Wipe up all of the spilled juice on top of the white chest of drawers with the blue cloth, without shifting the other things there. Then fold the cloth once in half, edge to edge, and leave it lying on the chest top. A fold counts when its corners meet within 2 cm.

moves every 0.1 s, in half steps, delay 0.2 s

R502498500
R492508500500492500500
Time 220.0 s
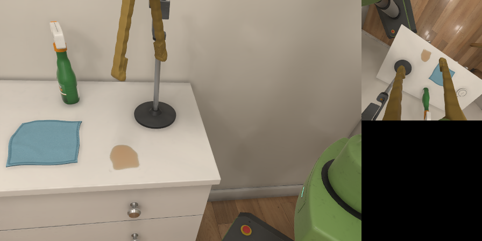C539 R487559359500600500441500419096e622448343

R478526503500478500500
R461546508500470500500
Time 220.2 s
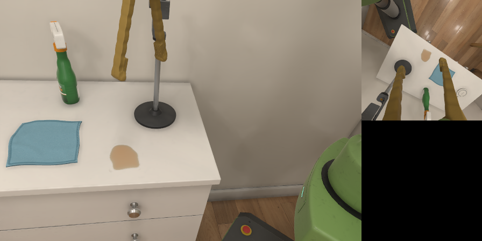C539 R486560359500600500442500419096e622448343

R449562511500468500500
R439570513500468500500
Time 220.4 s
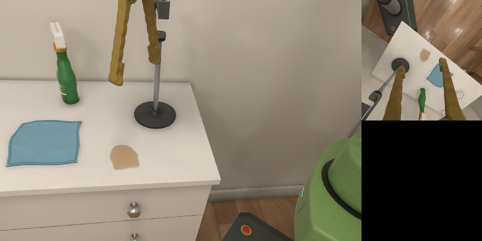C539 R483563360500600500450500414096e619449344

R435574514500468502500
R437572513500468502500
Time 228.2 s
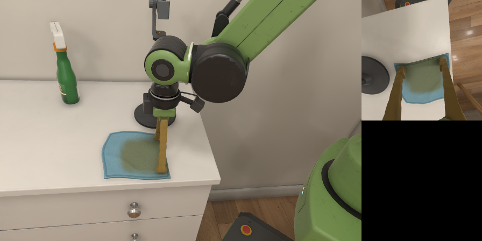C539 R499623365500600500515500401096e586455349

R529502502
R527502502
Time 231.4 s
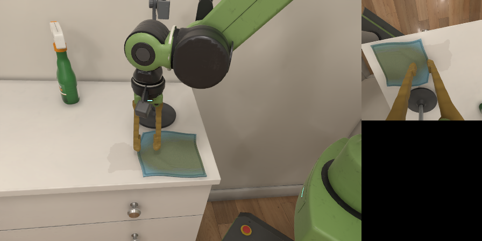C539 R489617364501600499401501487030e586455349

R500502500500500502500
hold
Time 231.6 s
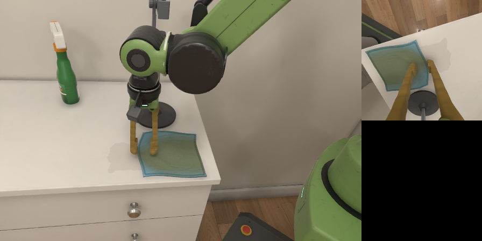C539 R488619364501600499400501491030e583457349

hold
R497502495
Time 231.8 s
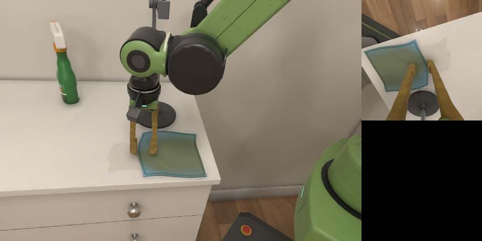C539 R488619364500600500400500491030e582457349

R494506491500498502500
R496508493
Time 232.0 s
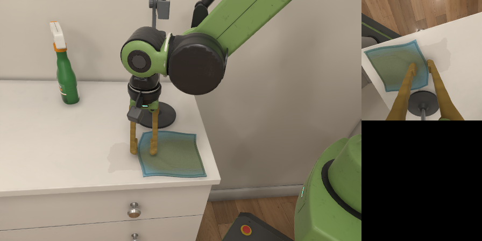C539 R488619364500600500400500491030e582457349

R502508498
hold
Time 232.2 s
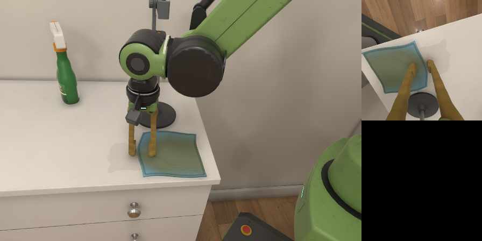C539 R487620363499600500401499490030e581457349

hold
hold
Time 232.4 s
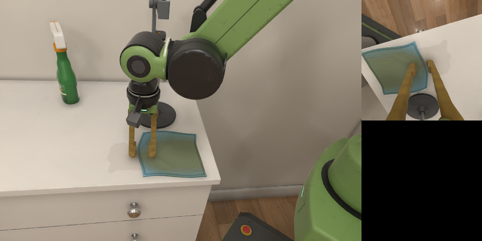C539 R487621363499600500401499490030e580457349

hold
hold
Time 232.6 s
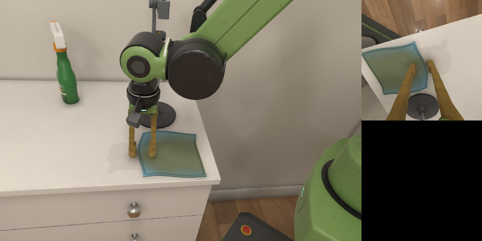C539 R487621363499600500401499490030e580457349

hold
hold
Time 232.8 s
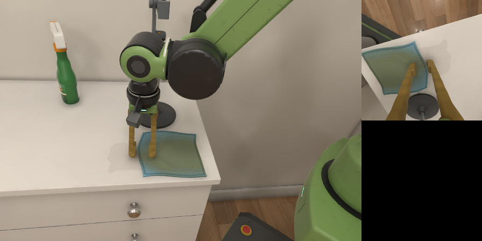C539 R487621363499600500401499490030e580457349

R500500498502500500470
hold
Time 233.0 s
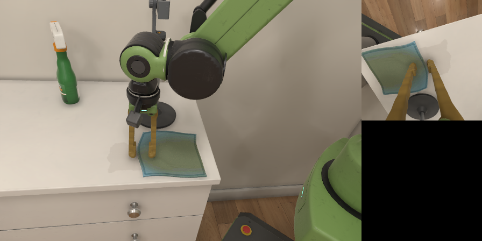C539 R487621363499600500401499490030e580457349

hold
R502498500
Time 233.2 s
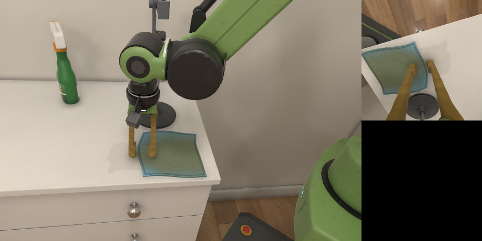C539 R487621363500600500401500490031e580458349

hold
hold
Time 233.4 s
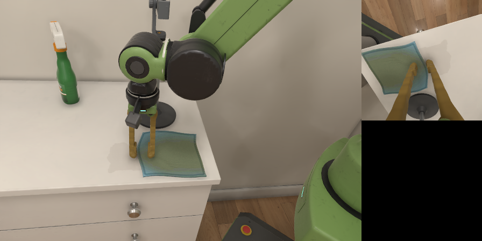C539 R487621363500600500401500490022e580458349

hold
hold
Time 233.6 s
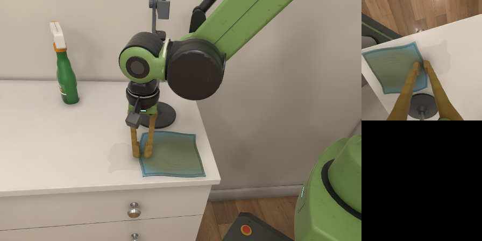C539 R487621363500600500401500490005e580458349

hold
hold
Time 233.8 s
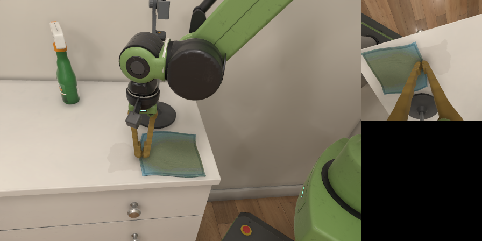C539 R487621363500600500401500490000e580458349

hold
hold
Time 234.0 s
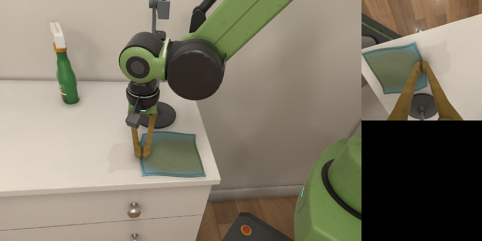C539 R487621363500600500401500490000e580458349

R506488499
R510476500
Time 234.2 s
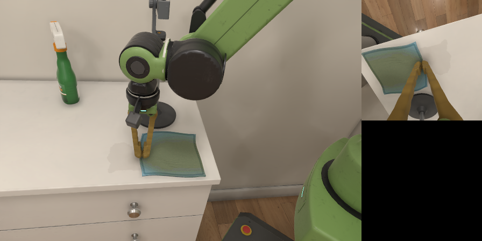C539 R487621363500600500401500490000e580458349

R519466502
R523466501
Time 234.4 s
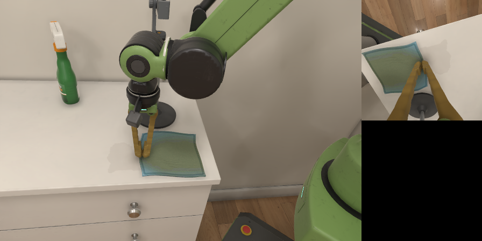C539 R488620363500600500401500490000e581457349

R518476500
hold
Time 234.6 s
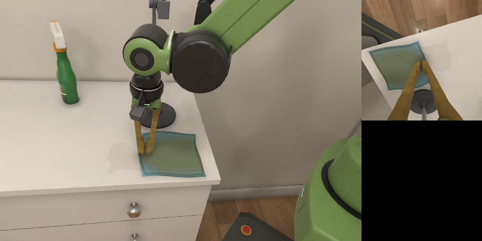C539 R490617363500600500401500490000e585456348

hold
hold
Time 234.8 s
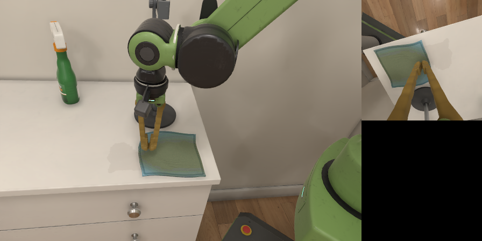C539 R491615363500600500401500490000e589454348

R493504497500500500530
R485512497
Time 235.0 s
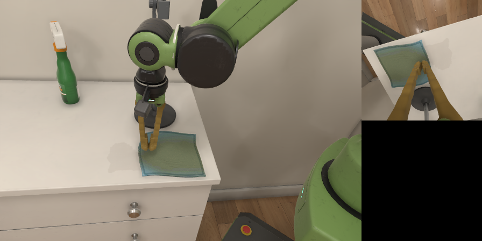C539 R491615363500600500401500490000e589454348

R481518496
R483516497
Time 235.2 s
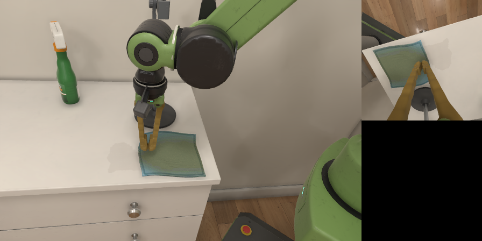C539 R490616363500600500401500490000e588455348

R489508498
hold
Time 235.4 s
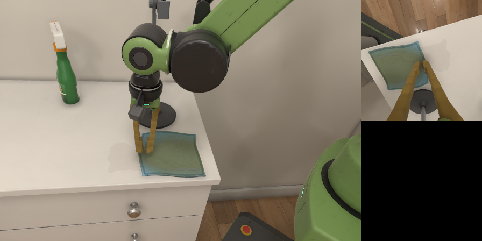C539 R488618363500600500401500490009e585456348

R502498498
hold
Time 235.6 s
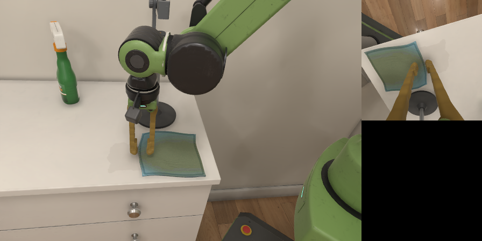C539 R487619363500600500401500490026e583457349

hold
hold
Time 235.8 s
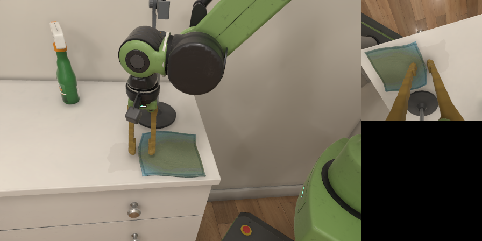C539 R487619363500600500401500490030e583457349

R505506497500498500500
R509512496
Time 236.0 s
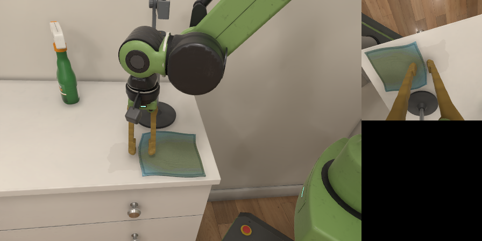C539 R487619363500600500401500490030e583457349

R507512496
R504508499
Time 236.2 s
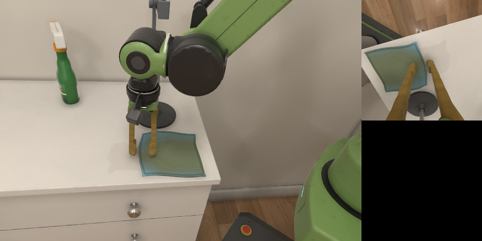C539 R488620363500600500401500489030e582457349

R500504500
hold
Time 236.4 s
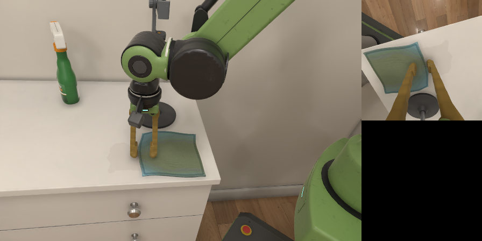C539 R488621362500600500401500489030e581457349

R502500498
hold
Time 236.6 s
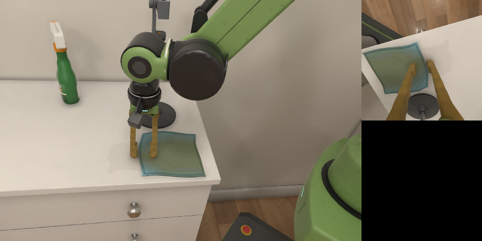C539 R488621363500600500401500489030e581457349

hold
hold
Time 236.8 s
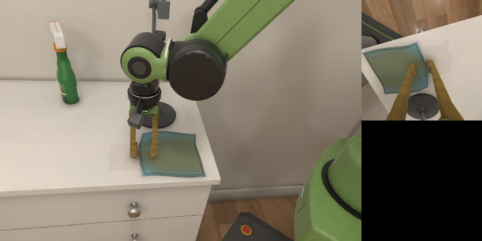C539 R488621362500600500401500489030e581457349

hold
R502502500
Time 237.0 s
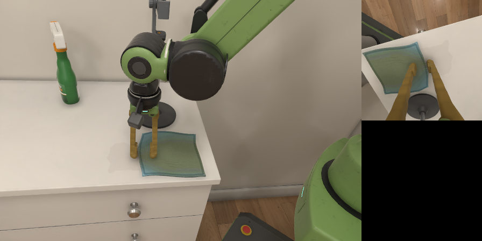C539 R488621362500600500401500489030e581457349

hold
R500502498498500500500
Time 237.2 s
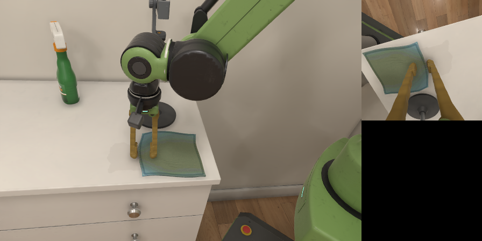C539 R488621362500600500401500489030e581457349

hold
hold
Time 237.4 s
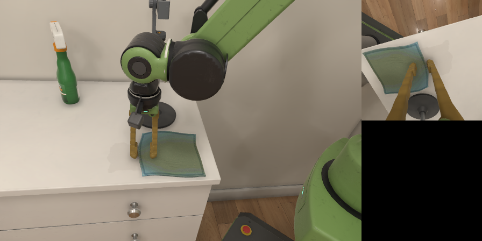C539 R488621362500600500401500489030e581457349

hold
hold
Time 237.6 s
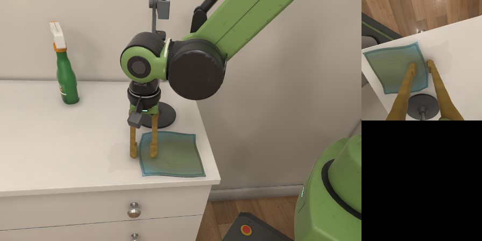C539 R488621362500600500401500489030e580457349

hold
hold
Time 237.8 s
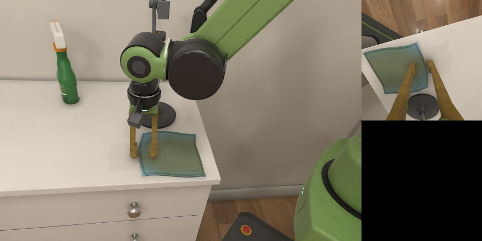C539 R488621362500600500401500489030e580457349

R502504498
hold
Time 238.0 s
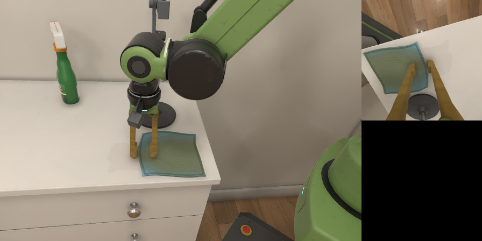C539 R488621362500600500401500489030e580457349

hold
hold
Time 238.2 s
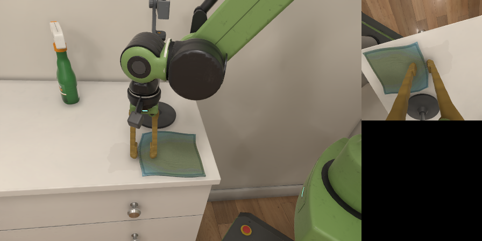C539 R488621362500600500401500489030e580457349

hold
R502502498500500502470
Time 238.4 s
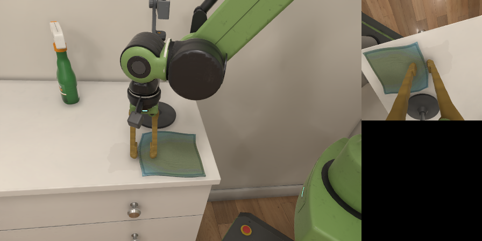C539 R488621362500600500401500489030e580457349

hold
hold
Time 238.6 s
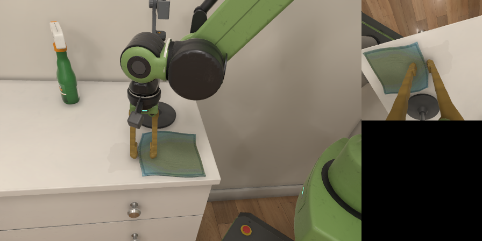C539 R488621362500600500401500489030e580457349

R500502498
hold
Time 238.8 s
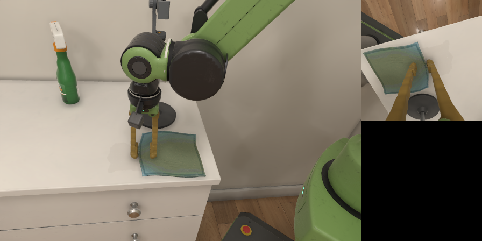C539 R488621362500600500401500489026e581457349

hold
hold
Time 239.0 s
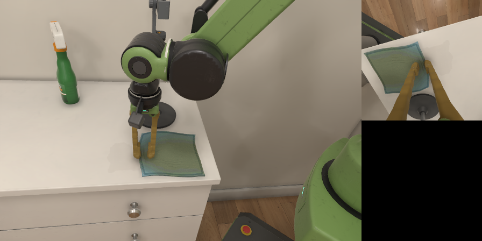C539 R488621362500600500401500489010e581457349

hold
hold
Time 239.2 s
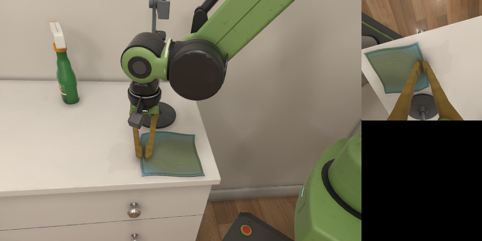C539 R488621362500600500401500489002e581457349

hold
hold
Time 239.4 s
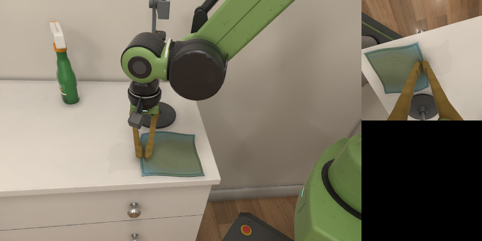C539 R488622362500600500401500489002e581457349

hold
hold
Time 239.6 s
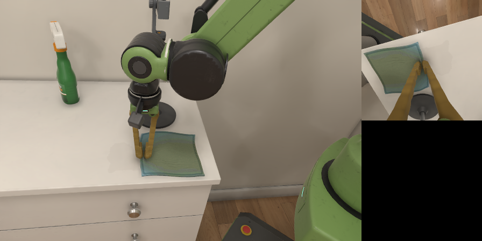C539 R488622362500600500401500489002e581457349

hold
hold
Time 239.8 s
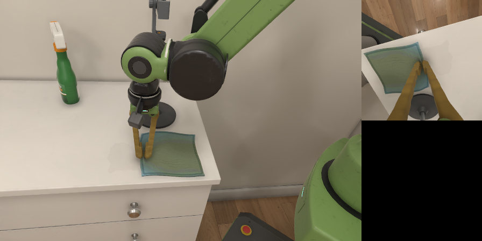C539 R488622362500600500401500489002e581457349

hold
R504490499
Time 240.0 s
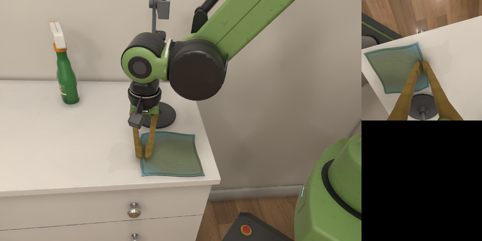C539 R488621362500600500401500489002e581457349

R510478500
R521466502
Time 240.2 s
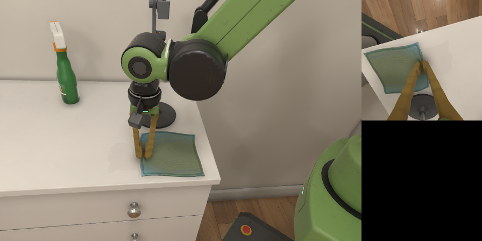C539 R488621362500600500401500489002e581457349

R529460502
R540460504
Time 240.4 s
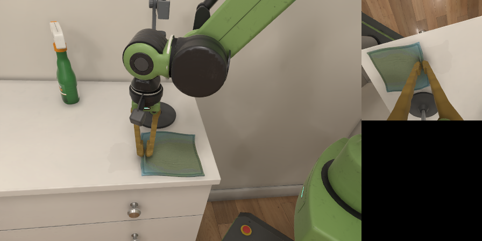C539 R489619363500600500401500489002e583457349

R546464505
R552474503
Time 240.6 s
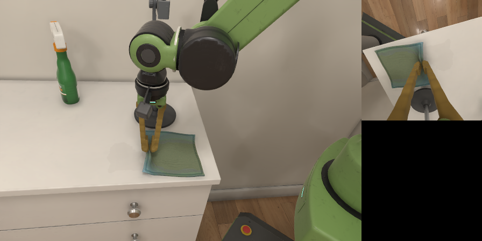C539 R493615363500600500401500489002e588455348

R554484503
R556490505
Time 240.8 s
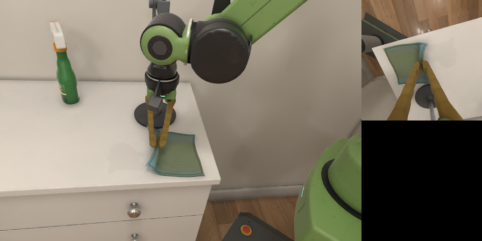C539 R498611364499600500401499489002e595453348

R557494507
R557502507
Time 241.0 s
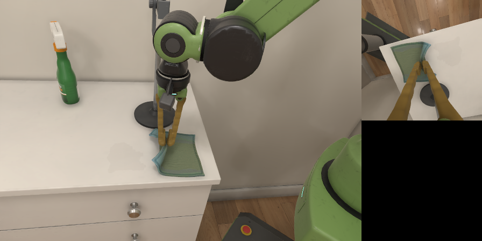C539 R503610364499600500401499489002e601451347

R557510507
R552520505
